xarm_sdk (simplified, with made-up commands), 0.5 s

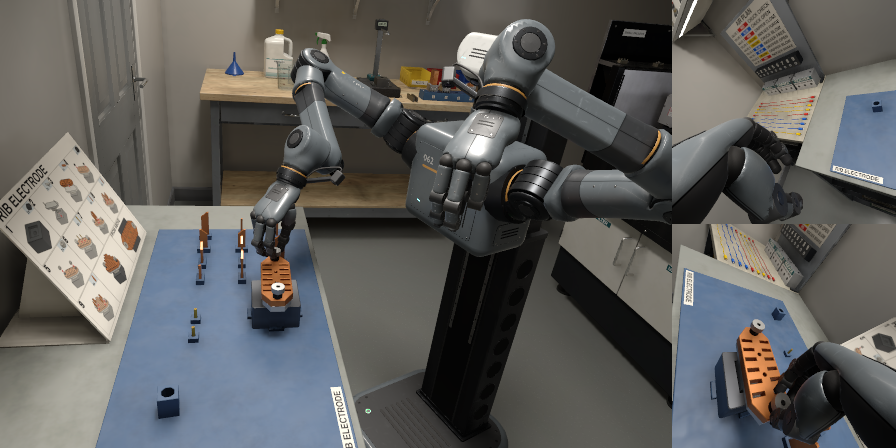R 544 -31 125, 0 0 -100, 92 40 0, 15, tips 16 30 123, 25 63 124, 6 62 124, -14 43 56. L 473 354 376, -1 1 -100, -88 -47 1, 35, tips 17 -21 124, 26 -72 125, 6 -72 124, -13 -40 67. Base. Camera 939 779 650, -49 -74 -45, -85 51 9
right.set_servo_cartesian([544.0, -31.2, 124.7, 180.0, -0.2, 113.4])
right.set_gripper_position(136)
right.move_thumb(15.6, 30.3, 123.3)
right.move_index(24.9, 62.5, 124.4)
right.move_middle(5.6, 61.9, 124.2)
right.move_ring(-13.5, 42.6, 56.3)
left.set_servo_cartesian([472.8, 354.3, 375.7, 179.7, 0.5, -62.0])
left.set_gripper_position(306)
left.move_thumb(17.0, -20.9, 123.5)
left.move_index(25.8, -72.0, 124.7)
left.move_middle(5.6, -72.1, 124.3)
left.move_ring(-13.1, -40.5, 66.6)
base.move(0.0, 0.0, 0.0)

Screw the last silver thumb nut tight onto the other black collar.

right.set_servo_cartesian([543.9, -31.0, 124.4, 180.0, -0.2, 114.0])
right.set_gripper_position(0)
right.move_thumb(23.3, 50.2, 116.7)
right.move_index(23.9, 53.1, 120.9)
right.move_middle(5.6, 54.3, 121.2)
right.move_ring(-13.4, 42.6, 56.2)
left.set_servo_cartesian([473.6, 354.9, 375.2, 179.7, 0.5, -62.0])
left.set_gripper_position(308)
left.move_thumb(16.6, -20.7, 123.5)
left.move_index(26.2, -72.0, 124.8)
left.move_middle(5.6, -72.4, 124.3)
left.move_ring(-13.3, -40.4, 66.7)
base.move(0.0, 0.1, 0.0)
